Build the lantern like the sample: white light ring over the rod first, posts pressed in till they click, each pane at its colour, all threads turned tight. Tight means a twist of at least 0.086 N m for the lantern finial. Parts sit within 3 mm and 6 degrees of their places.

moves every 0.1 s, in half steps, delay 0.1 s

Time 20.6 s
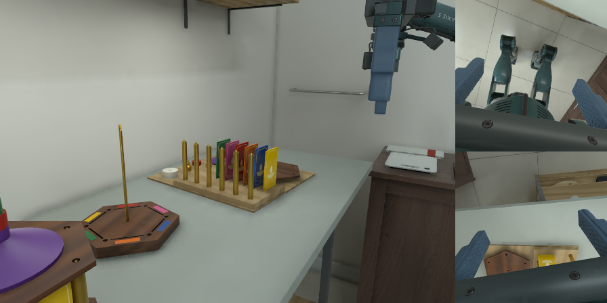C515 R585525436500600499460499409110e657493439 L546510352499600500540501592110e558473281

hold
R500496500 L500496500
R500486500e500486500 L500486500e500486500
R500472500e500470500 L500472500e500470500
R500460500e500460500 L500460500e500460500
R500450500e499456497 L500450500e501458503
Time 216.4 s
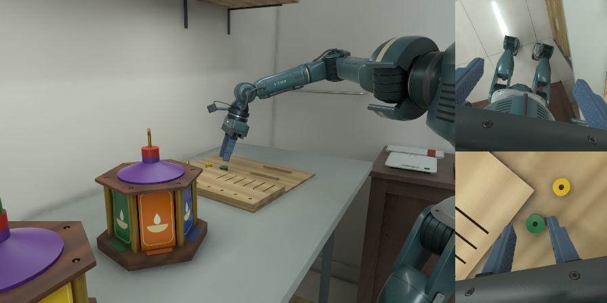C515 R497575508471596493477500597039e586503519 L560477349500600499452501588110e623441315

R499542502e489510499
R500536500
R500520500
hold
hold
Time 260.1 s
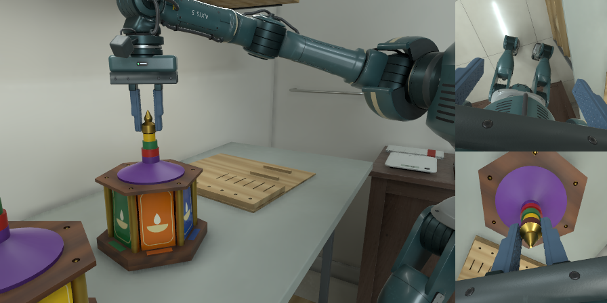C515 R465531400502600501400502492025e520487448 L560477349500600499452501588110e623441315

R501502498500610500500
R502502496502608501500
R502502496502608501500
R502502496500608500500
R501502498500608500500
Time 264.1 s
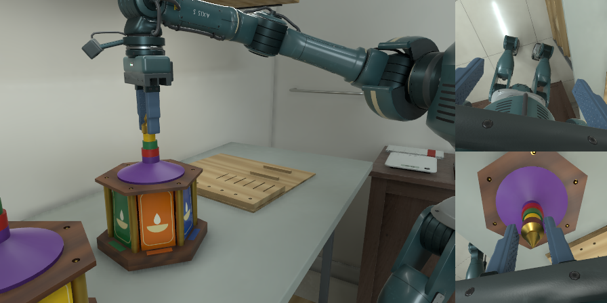C515 R465532400502600500438501578033e521485448 L560477349500600499452501588110e623441315

R500500500500390500500e498502499
R500500500500390500500
R500500500500392500500
R500502500501392498500
R500500500501392498500
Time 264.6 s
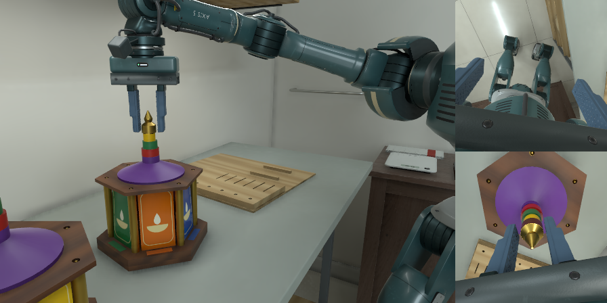C515 R465532400502600501400502498033e521487449 L560477349500600499452501588110e623441315

R498500499500392500500
R500500500500392500500e500498500
R500500500500392500500
R501498498500390500500
R500500500501390498500
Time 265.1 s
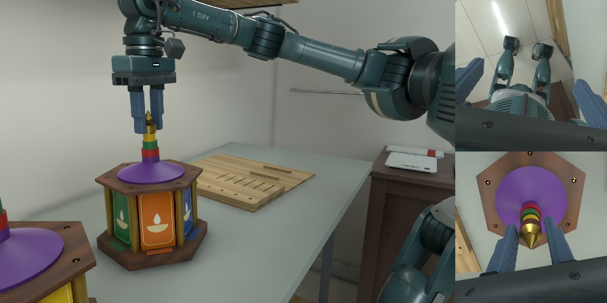C515 R465531400501600501458502409033e520487448 L560477349500600499452501588110e623441315

R500500500501392498496
R500500500500392500500
R500500500500416500496
R500500500500458500496
R499500497500490500496
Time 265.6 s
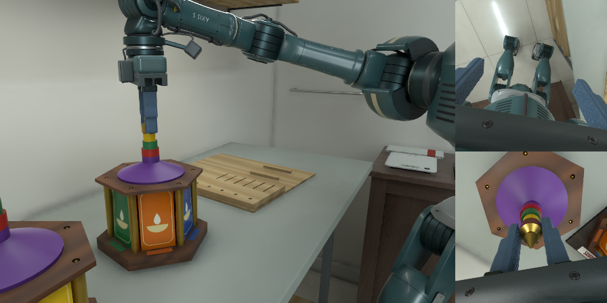C515 R465532400501600501544501410026e520489449 L560476349500600499452501588110e623441315

hold
R499500497500500500496
hold
R499500497500502500505
hold
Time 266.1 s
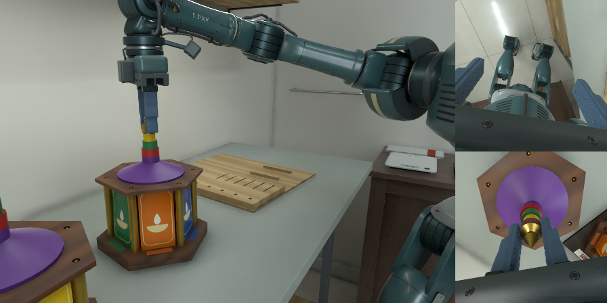C515 R465532400502600502546501411025e520489449 L560476349500600499452501588110e623441315

hold
R500500496499546502500
R500500496499590502500
R500500496500608500500e505490498
R501500498500610500500
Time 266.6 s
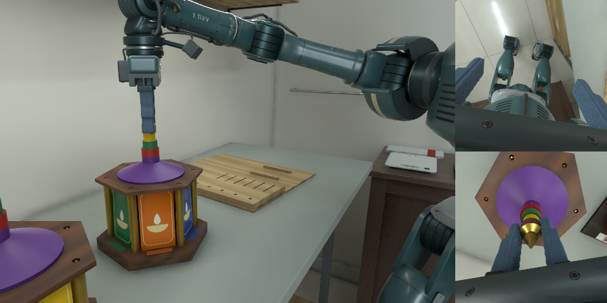C515 R465532400502600502505501400025e520489449 L560476349500600499452501588110e623441315

R501500498499612502500
R501500498499610502500
R502502496500608500500
R502502496498608499500
R502502496497608501500
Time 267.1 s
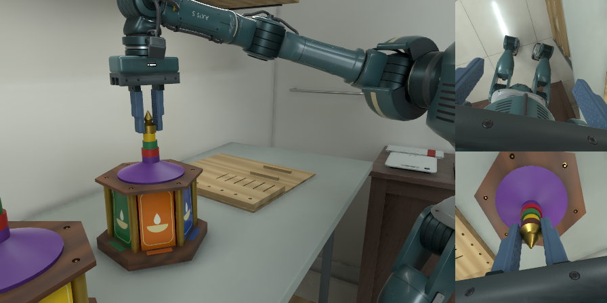C515 R465532400502600501417503445025e520487448 L560477349500600499452501588110e623441315

R501502498500608500500
R501502498500608500500e502490496
R502502496500608500500
R502502496500608500500
R501502498500608500500
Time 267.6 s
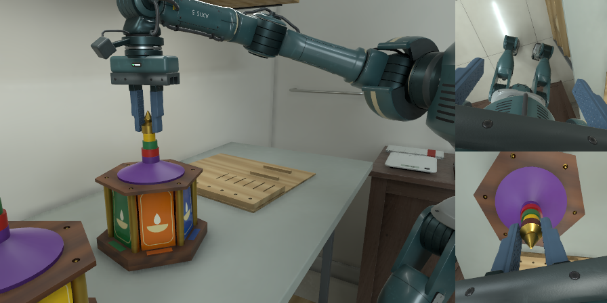C515 R465532400502600500409502542025e521486448 L560477349500600499452501588110e623441315

R501502498500608500500
R501502498500608500500
R502502496502608501500
R502502496502608501500e504488497
R502502496500608500500
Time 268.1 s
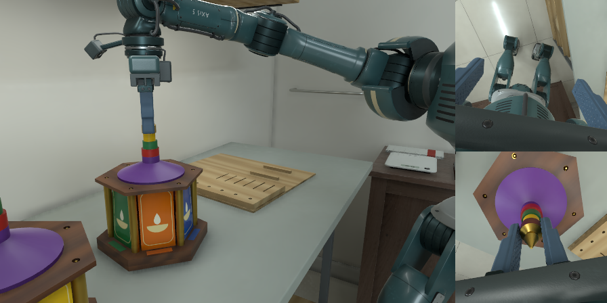C515 R464532400502600500488500599025e521485448 L560476349500600499452501588110e623441315

R501502498500608500500
R501502498500608500500
R501502498500608500500
R501502498500608500500
R501504498500608500500
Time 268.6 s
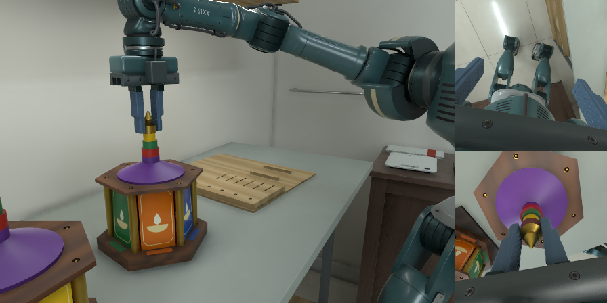C515 R464532400501600500578499562025e522483448 L560477349500600499452501588110e623441315

R501504498500608500500e504488495
R501504498500608500500
R501504498502608501500
R501504498502602501500
R501504498500564500500
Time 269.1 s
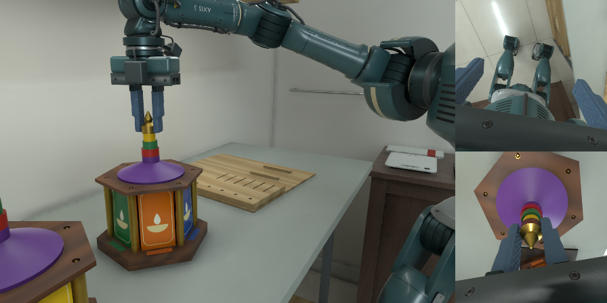C515 R465532400501600501594499467025e523480447 L560476349500600499452501588110e623441315

R501504498500522500500
hold
hold
R501504498500500500510
R501504498500500500508
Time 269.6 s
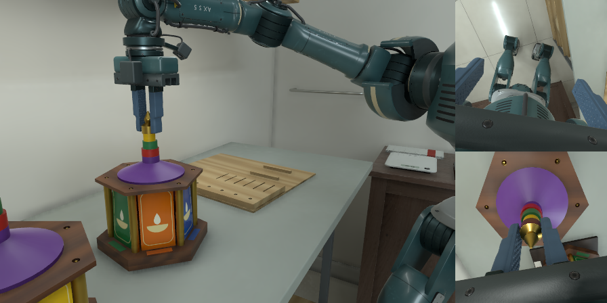C515 R465532400501600501586500449025e523480447 L560476349500600499452501588110e623441315

hold
hold
R499498502500492500500
R498498499498454499500
R498500499498414499500
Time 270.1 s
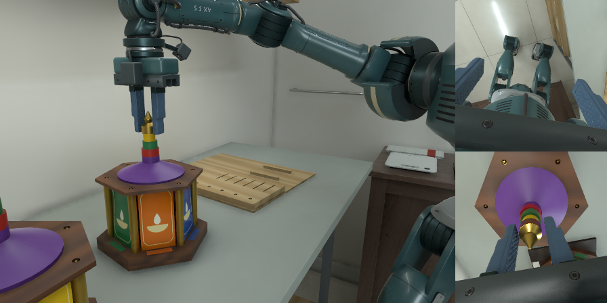C515 R465532400501600501589499455033e523480447 L560476349500600499452501588110e623441315

R500502500500394500500
R500500500500392500500
R500500500500392500500
R500500500500392500500
R500500500500392500500e499502502
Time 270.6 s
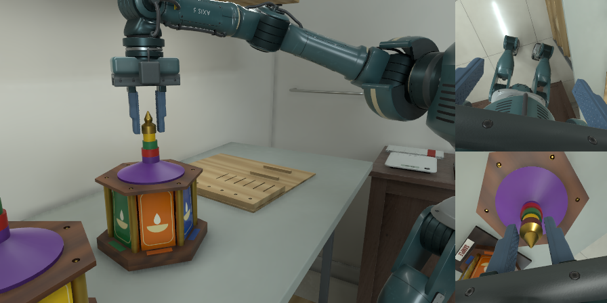C515 R465532400501600500592499540033e522483448 L560477349500600499452501588110e623441315

R500500500500392500500
R501500498500392500500
R500500500500390500500
R500500500498392499500
R500500500500392500500
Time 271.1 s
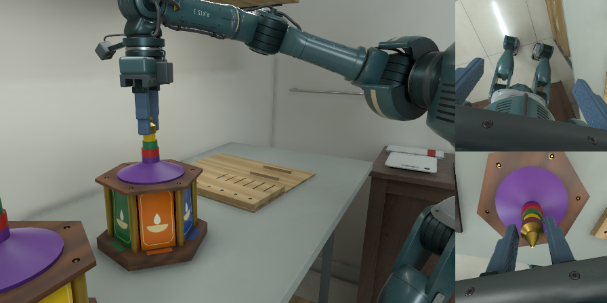C515 R465532400501600500503500600033e521484448 L560477349500600499452501588110e623441315

R500500500500392500500
R500500500500392500500
R500500500500392500500e500502500
R500500500500392500500
R500498500500392500500
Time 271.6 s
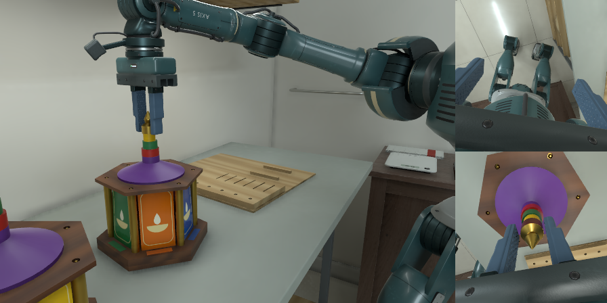C515 R465532400502600501417501556033e521486449 L560477349500600499452501588110e623441315

R500500500501392498500
R500500500501392498500
R501500498500390500500
R500500500500390500500e500500500
R500500500500392500500
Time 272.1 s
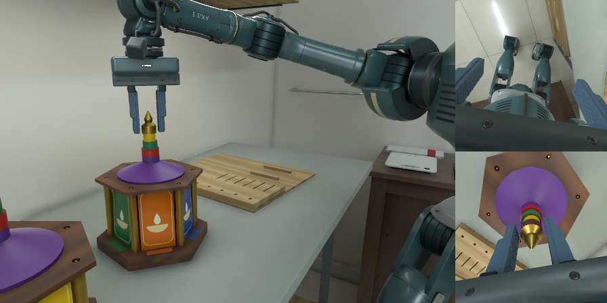C515 R465532400502600501409502458033e520488448 L560477349500600499452501588110e623441315

R498500499498392499500
R500500500501392498500
R500500500501392498500
R500500500500392500496
R500500500500392500500
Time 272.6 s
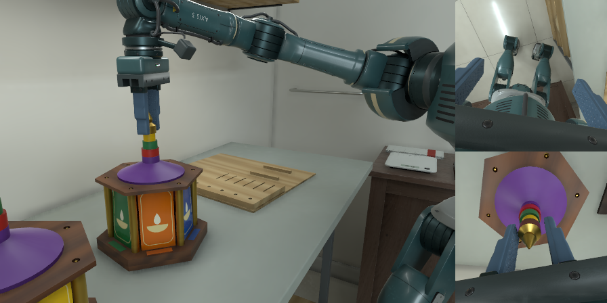C515 R465532400502600501488501401033e520489448 L560476349500600499452501588110e623441316

R500500500500398500496e498498499
R498500499500436500496
R499500497500476500496
hold
R499500497500502500496
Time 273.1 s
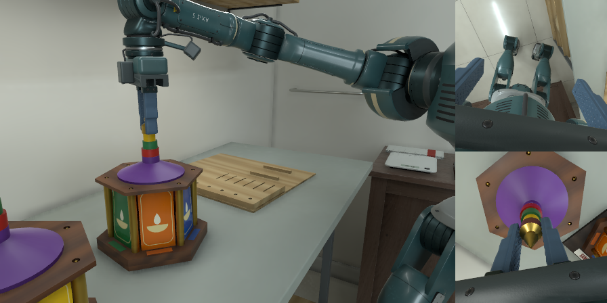C515 R465532400501600501546501411025e520489449 L560476349500600499452501588110e623441315

hold
R500500496500502500505
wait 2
R501500498500546500500
R501500498499590502500
R501500498499608502500
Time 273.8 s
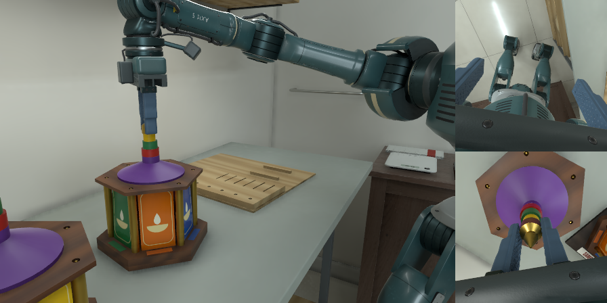C515 R465532400502600501542501409025e520489448 L560476349500600499452501588110e623441315

R502500496500610500500
R502500496500610500500
R502500496500608500500e504488497
R502500496500608500500
R502500496500608500500
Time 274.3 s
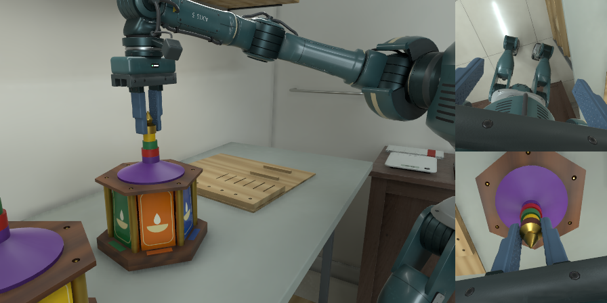C515 R465532400502600501445502416025e520488448 L559477349500600499452501588110e623441315

R502502496499608502500
R502502496499608502500
R502502496500608500500
R502502496500608500500
R502502496500608500500
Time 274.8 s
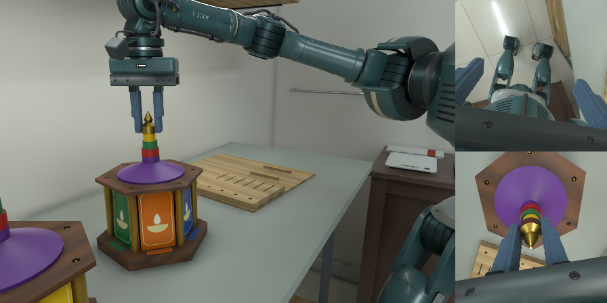C515 R465532400502600501400502502025e521487448 L560477349500600499452501588110e623441315

R502502496500608500500
R502502496499608502500
R502502496499608502500e504488502
R502502496500608500500
R502502496500608500500
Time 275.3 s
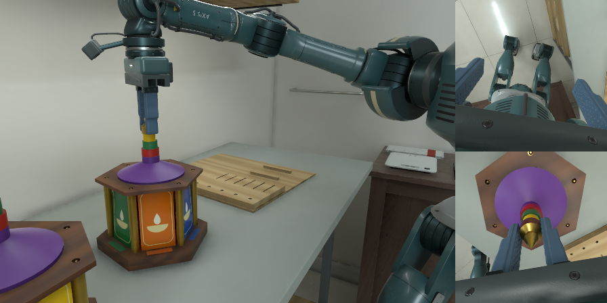C515 R465532400501600500459500591025e521485449 L560477349500600499452501588110e623441315

R502502496500608500500
R502502496500608500500
R502502496500608500500
R502502496500608500500
R502502496500608500500
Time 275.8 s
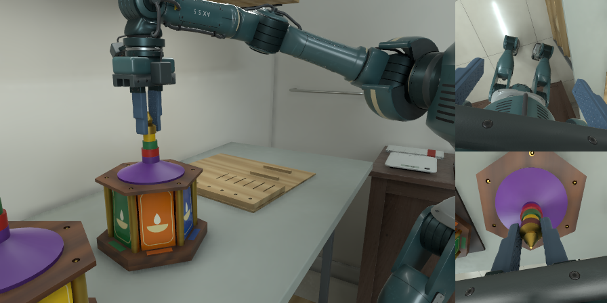C515 R465532400501600500556499583025e522484448 L560476349500600499452501588110e623441315

R501502498500608500500e504488495
R501502498500610500500
R501504498500610500500
R501504498500608500500
R501504498500602500500
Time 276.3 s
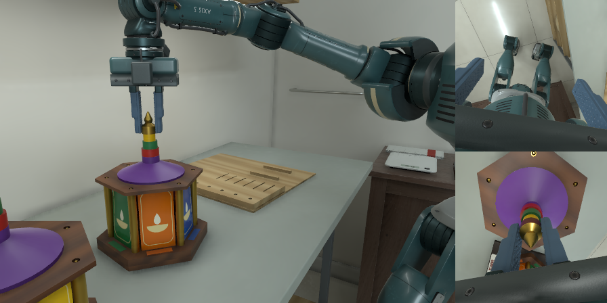C515 R465532400501600501600499506025e522481447 L560477349500600499452501588110e623441315

R502504501501566498505
R502502501500524500500
hold
hold
hold
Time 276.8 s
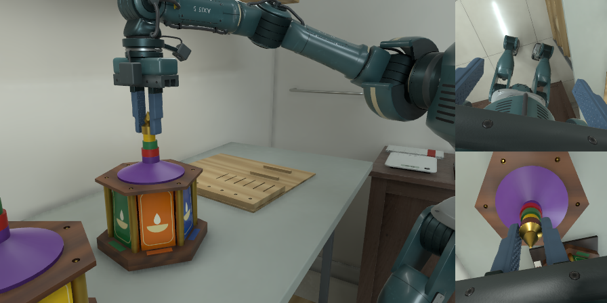C515 R464532400501600501586500449025e523480447 L559477349500600499452501588110e623441316

hold
R502502501500500500510
R504502502500500500507
hold
hold
R499500502500486500500
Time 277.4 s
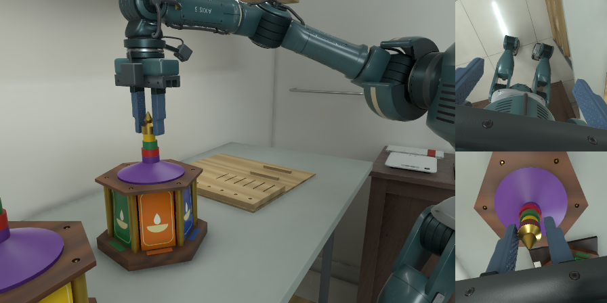C515 R465532400501600501586500449032e523480447 L560477349500600499452501588110e623441316

R500500500500464500500
R500500500500448500496
R500500500500442500500
R500500500501454498496
hold
